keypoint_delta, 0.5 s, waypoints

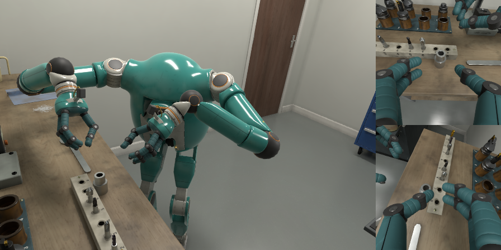R -260 388 631, 42 68 -60, -65 -24 -72, 13, tips 0 -16 143, 12 14 145, -12 14 145. L -134 418 654, -72 52 -46, -55 -1 84, 56, tips 0 37 146, 12 -36 146, -12 -36 146. Camera 539, 3 44 90, 100 -8 0

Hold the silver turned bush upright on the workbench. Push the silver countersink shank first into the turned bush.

R537499463482518508465510495t500494502i500506502m500506502 L466525498504503489518502488t500500500i500500500m500500500
